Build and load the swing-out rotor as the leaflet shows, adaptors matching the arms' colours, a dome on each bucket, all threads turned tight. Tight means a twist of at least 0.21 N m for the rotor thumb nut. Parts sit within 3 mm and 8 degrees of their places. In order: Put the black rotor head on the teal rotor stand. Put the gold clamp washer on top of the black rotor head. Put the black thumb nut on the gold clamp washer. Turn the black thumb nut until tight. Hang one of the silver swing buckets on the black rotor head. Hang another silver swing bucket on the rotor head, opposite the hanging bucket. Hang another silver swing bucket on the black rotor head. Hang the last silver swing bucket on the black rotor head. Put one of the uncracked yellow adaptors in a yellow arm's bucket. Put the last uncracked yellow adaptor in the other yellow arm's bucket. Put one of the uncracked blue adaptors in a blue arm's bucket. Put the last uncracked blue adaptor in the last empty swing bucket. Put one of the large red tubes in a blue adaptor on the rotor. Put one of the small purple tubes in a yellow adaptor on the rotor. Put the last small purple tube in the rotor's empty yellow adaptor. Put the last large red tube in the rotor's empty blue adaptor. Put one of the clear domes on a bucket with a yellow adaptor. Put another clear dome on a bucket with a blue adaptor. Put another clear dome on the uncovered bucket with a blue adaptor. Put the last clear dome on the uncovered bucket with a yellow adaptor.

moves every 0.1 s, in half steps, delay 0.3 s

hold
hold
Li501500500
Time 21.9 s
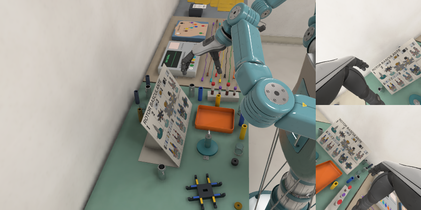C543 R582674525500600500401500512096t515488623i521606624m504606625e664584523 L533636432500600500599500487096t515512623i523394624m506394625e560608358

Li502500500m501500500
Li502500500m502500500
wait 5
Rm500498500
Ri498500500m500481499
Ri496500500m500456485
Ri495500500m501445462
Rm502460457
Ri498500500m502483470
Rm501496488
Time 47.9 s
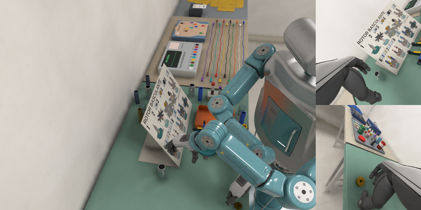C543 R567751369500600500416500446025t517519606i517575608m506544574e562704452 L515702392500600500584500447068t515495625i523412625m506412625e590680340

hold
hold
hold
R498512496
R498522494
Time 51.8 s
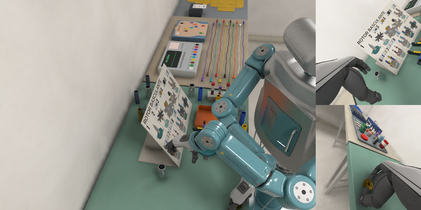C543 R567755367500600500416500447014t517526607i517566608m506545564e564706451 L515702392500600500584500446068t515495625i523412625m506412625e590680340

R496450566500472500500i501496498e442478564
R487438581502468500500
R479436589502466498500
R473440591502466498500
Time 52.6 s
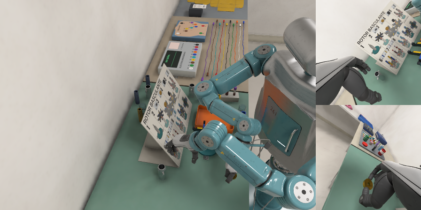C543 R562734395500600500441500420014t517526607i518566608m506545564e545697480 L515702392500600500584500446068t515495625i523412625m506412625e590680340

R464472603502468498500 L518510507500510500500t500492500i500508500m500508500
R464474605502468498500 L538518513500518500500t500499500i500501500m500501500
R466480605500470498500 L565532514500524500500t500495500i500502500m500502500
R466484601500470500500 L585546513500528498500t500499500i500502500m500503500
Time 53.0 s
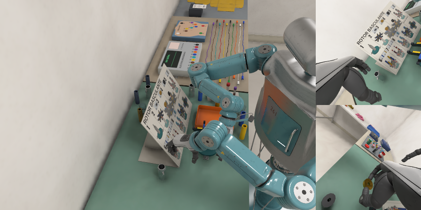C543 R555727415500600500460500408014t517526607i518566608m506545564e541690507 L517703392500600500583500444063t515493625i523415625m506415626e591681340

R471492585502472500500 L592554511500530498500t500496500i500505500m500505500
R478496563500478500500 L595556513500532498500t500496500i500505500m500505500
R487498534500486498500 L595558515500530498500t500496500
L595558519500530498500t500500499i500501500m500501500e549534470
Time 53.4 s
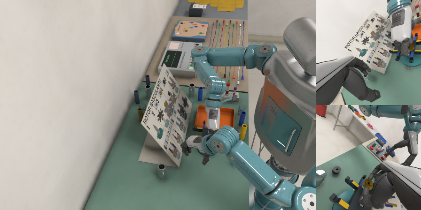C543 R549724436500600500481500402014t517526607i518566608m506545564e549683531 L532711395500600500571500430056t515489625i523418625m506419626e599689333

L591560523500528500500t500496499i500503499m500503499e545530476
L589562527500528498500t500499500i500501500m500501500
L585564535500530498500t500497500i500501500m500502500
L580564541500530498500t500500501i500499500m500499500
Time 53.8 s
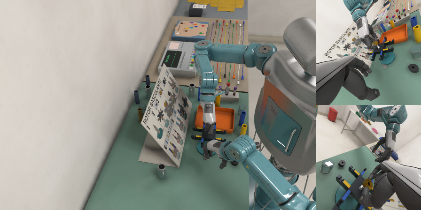C543 R547723440500600500487500401014t517526607i518566608m506545564e551682536 L552723399499600500555500416049t515486624i523422625m506422625e609696327

L572564549500530500500
L562560556502528500500
L544546556502526498500
L524528549500520498500
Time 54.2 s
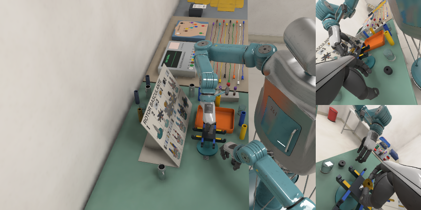C543 R547723440500600500487500401014t517526607i518566608m506545564e551682536 L568737407500600499536500407047t515484625i523422625m506423625e614704327

L509512530500512500500
hold
L500500500
hold
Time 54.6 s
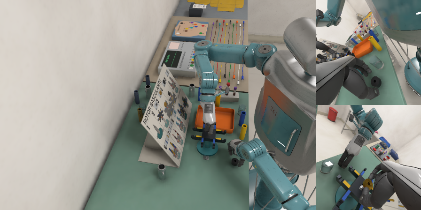C543 R547723440500600500487500401014t517526607i518566608m506545564e551682536 L575744417500600500522500402047t515485625i523422625m506422625e612709332

hold
R500506500496500502500
R500510500494500502500
R498512500496500502500
R498508500
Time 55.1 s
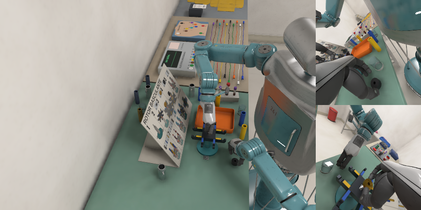C543 R547724440500600499487499401014t517526607i518566608m506545564e551682536 L575744417500600500521500402047t515485625i523422625m506422625e612709332

R500506498
hold
R502502498
R502502500
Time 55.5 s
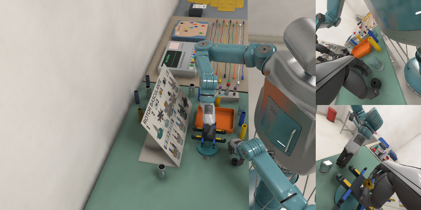C543 R547725440499600497487497401014t517526607i518566608m506545564e552683537 L575744417500600500522500402047t515485625i523422625m506422625e612709332

hold
R500504502
R498508500
R500510500t499501499
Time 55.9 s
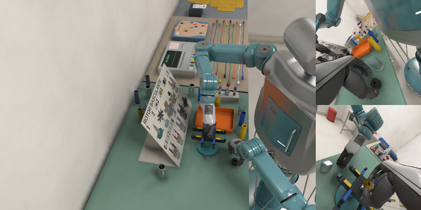C543 R547726440499600498487497401014t517526607i518566608m506545564e552684537 L575744417500600500522500402047t515485625i523422625m506422625e612709332

R500506498
hold
hold
hold
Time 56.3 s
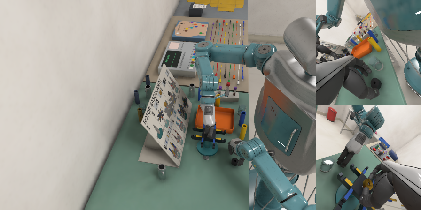C543 R547727440499600497487497401014t517526607i518566608m506545564e552684537 L575744417500600500522500402047t515485625i523422625m506422625e612709332

hold
hold
R498508500t499503499i501494498m500500501 L500514500t500497499i500502500m500502500
R500516500t500508496i502489495 L498528500t500495499
R500518500t500515494i502484492 L498534498t501485498i500506500m500506499
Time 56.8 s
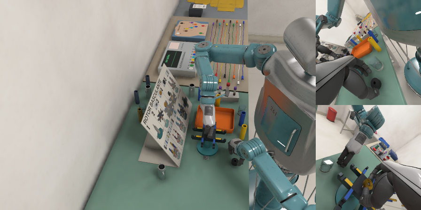C543 R547727440499600497487497401014t517526607i518566607m506545564e552684537 L575744417500600500522500402047t515485625i523422625m506422625e612709332

R500512500t500512496i502487494m500500499 L500528498t500497500i500503500m500504500
Rt500503499i501496498 L502516500t500498500i500504500m500504500
R498502500500498500500t500499501i501501500m500500499 Lt499499501i500504501m500504501
Rt500497501i500502500m500500501 L500502500i500504500m500504500
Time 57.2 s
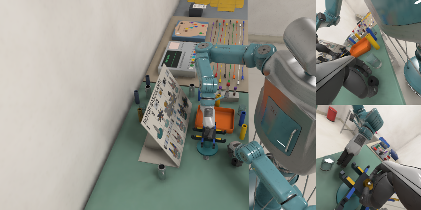C543 R547730440499600497487497401013t517527606i517565607m506545565e553685537 L574749417500600500522500402033t516475624i523427625m506427625e614711333

R498498498t500496501i500502500m500500501 Lt500497500i500505500m500505500
R500482500t499496501i499502500 Lt500496500i500506500m500505500
R498460502t499494501i499506500m500500501e494476502 Lt500501500m500499500
R490440510t499496500m500499505e496464508 Lt501489497i500504498m500504498
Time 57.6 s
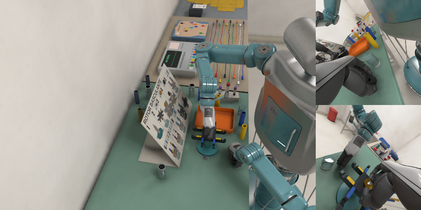C543 R547730440499600497488497401017t517524607i518568608m506545565e553685537 L575750417500600500522500402028t515474624i523431625m506431625e614712333

R477430519t500498499m500499507 Lt502477493i499508497m500509496
R457426530 Lt503472490i499510496m500512495
R439428538502500498500m500500504 L500496500t502480494i499509498m500510497
R427432543 L502478498500498500500t502480494i498510498
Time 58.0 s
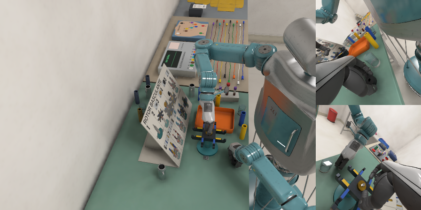C543 R545721441499600497488497401024t516519607i517573608m506544568e552681538 L575750417500600500522500402026t515473624i524433625m506432625e614712333

R423436541m500500502 L504456496500496500500m499511496
R421438539502500500500 L508430498500492500500i498510497
R419438537 L510410504500488500500
R419438535502500500500 L509408522500486500500
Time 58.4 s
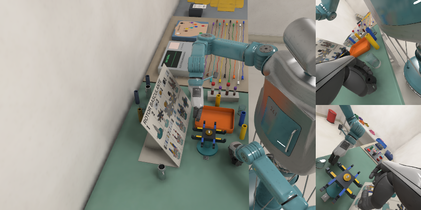C543 R531704450500600498488498401024t516519606i517574608m506544574e553674541 L575746417500600500523500403024t515472624i524433625m507432625e614710332

R421436535 L500418544500486500500t502477493i499511497m500512496
R421434535502502500500 L482430565500484498500t502474491i498513496m500513495
R425436533 L463442573500482498500t502475491i498512496
R437450526502500500500 L438456570500482500500t502480493i499509497m499510496
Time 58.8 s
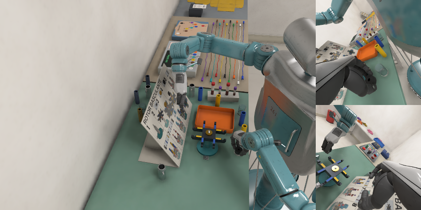C543 R514691457500600499488499401024t516519606i517574608m506544574e550670537 L576728421499600500532500405024t515472624i524433625m506433625e606704334

R453466520e485472473 L420466559500482502500t502480494
R472484511 L409476539500482500500t502479493i499510497m499511496
R490494504 L405484523500484500500t502476492i498512497m500513496
L421494519502486502500t503473490i498513496m500514495
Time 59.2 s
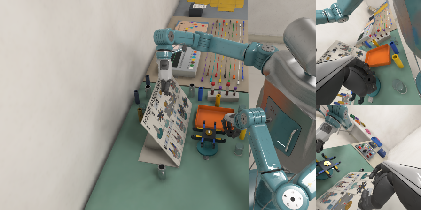C543 R501681463501600499488500401024t516519606i517574608m506544574e547664531 L565718435500600500544500410024t515472624i524433625m506433625e591698349

L443502520502490502500t503471489i498514496m500515494
L470504513500494502500
L488502504t502474491i498512497m500513495
Lt502477492i498510497m500512495
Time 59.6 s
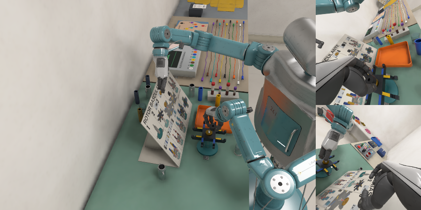C543 R500680464500600500488500401024t516519606i517574608m506544574e546663530 L549716440501600500553499415023t515472624i524434625m506433625e586695357

Lt502480494i498509498m500511496
Li498509497
R500500500
hold
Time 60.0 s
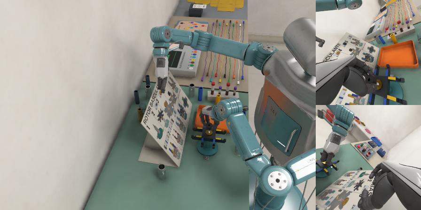C543 R500680464500600500488500401024t516519606i517574608m506544574e546663530 L547716440500600500553500415024t515472624i524434625m506433625e586695358

hold
L502510500
L502518502
L502518502
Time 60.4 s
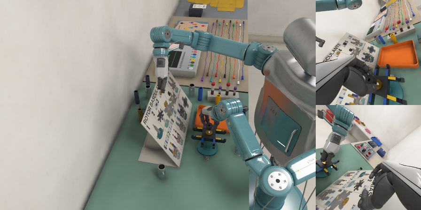C543 R500680464500600500488500401024t516519606i517574608m506544574e546663530 L547716440500600500553500415024t515472624i524434625m507433625e586695358

L500510500
L498504498
L500502498
hold
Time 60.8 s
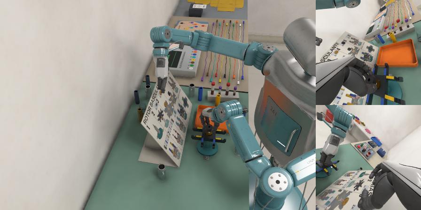C543 R500680464500600500488500401024t516519606i517574608m506544574e546663530 L548719440500600500553500415024t515472624i524434625m507433625e587696358

L502502502
hold
L500500504
L498504502
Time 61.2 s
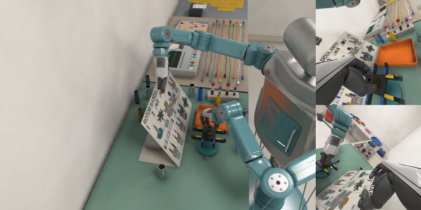C543 R500680464500600500488500401024t516519606i517574608m506544574e546663530 L548720440500600500553500415024t515472624i524434625m507433625e587697358

L498508500
Lt503476491i498510497m499511495
L500502500t503473490i498511497m499513495
Lt503470488i498513496m499513494
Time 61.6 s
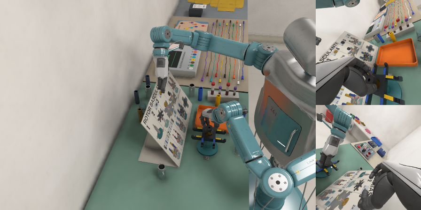C543 R500680464500600500488500401024t516519606i517574608m506544574e546663530 L548721440500600500553500415024t515473624i524434625m507433625e587697358

hold
hold
L498502502500544500500t503471489m500514495
L498502502500588500500
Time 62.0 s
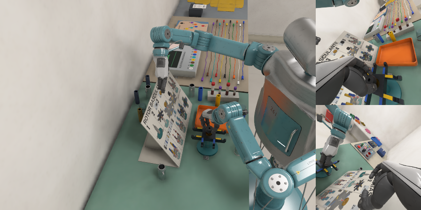C543 R500680464500600500488500401024t516519606i517574608m506544574e546663530 L548721440500600500553500415023t516472624i524434625m506434625e587697358

L500502502500610500500
L500502502502614500500
L502502502502614498500e466442563
L502502502500606498500t500477492i498510497m500510496e466418565
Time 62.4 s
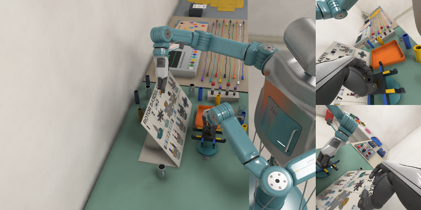C543 R500680464500600500488500401024t516519606i517574608m506544574e546663530 L548721440500600499507499400023t517472624i524434625m506434625e585694361

L502502504500568500500t500492498i499503499m500503499e478434547
Lt500501500i500499500m500499500
L502500502i500498500m500498500e498486500
L502500502500494500500t500500499i500498500m500497500e500484488
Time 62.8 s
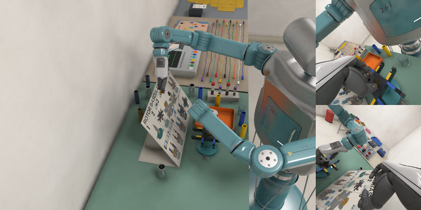C543 R500680464500600500488500401024t516519606i517574608m506544574e546663530 L548721440500600500443500418024t518473624i524434625m506434624e579682372

L500500502500456500500t500500499i500497500m500497500e506478448
L500500500500416500500t500505499i500494500m500494500
L502500496500398500500t498504500i500496500m500496500
L500500498502396500500i500497501m501497501
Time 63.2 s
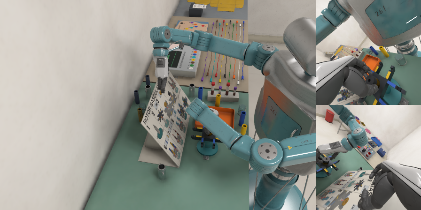C543 R500680464500600500488500401024t516519606i517574608m506544574e546663530 L548721441500600499451499413030t517477624i524432625m505431625e579678368

L500500500502402500500t498501501
L500500500502408500500e511476466
L502500500502408500500t500499500e507512486
L500500502502402500500t500499500e500534508
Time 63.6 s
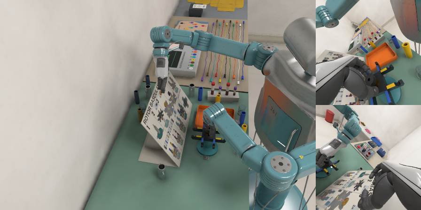C543 R500680464500600500488500401024t516519606i517574608m506544574e546663530 L548721440500600499513499401039t516481624i524427625m506427625e582676355

L498498500502394500500
L496498500500390500500
L496500500500400502500
L498500502500440502500
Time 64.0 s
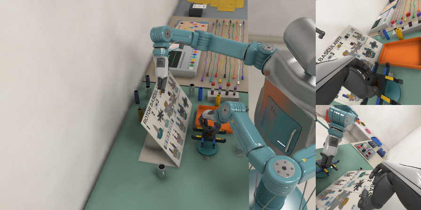C543 R500680464500600500488500401024t516519606i517574608m506544574e546663530 L548721440501600500579499438038t515480624i524427626m506427626e583677354

L500500500
L500500498498496500500
hold
hold
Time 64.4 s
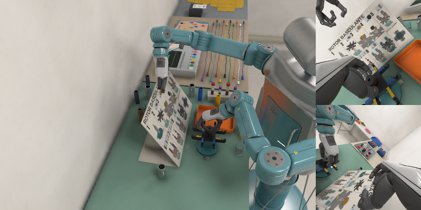C543 R500680464500600500488500401024t516519606i517574608m506544574e546663530 L547721440500600501598500480038t515480624i524427626m506427626e580678362

hold
hold
L494498500
L486496501
L474496487
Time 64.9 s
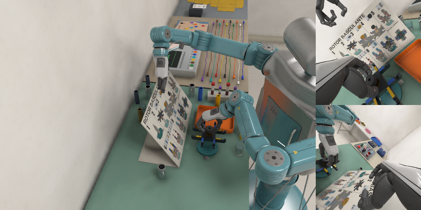C543 R500680464500600500488500401024t516519606i517574608m506544574e546663530 L547721440500600500598500480038t515480624i524427626m506427626e580678362

L461500473
L449500484
L446502512t499493500
L468500543t501492500
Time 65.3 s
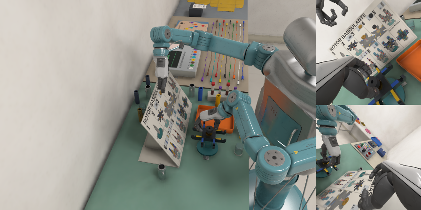C543 R500680464500600500488500401024t516519606i517574608m506544574e546663530 L543721438500600500598500480044t516486625i524427626m506427626e581677360

L500500558t504492500
L536500547t507495500e493496532
L557504518t507502500e498498506
L551504482t505507501
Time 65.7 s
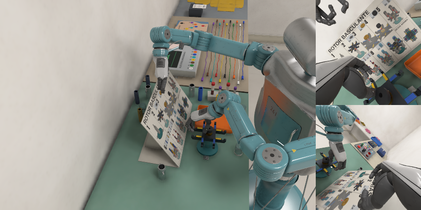C543 R499680464500600500488500401024t516519606i517574608m506544574e546663530 L536720443500600500598500480033t510474624i524427626m506427626e579677367

L532506457t501510501
L500504448t496510501
L470504453t493508501
L449502478t492502500
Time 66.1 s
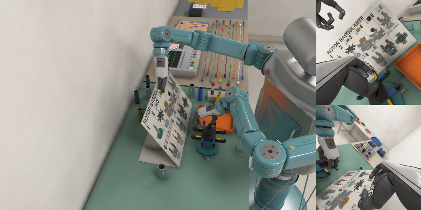C543 R500680464500600500488500401024t516519606i517574608m506544574e546663530 L545720443499600500598501480033t523475624i524427626m506427626e580677364

L444502510t493494499
L468502543t497491499
L500500558t502490499
L534500545t506493500e493496532
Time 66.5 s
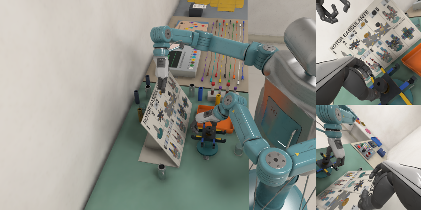C543 R500680463500600500488500401024t516519606i517574608m506544574e546663530 L539721437500600500598500480048t514489625i524427626m506427626e581677360

L557502520t509499501e498496506
L556504486t507506502
L539504459t503514504
L502506446t497516503
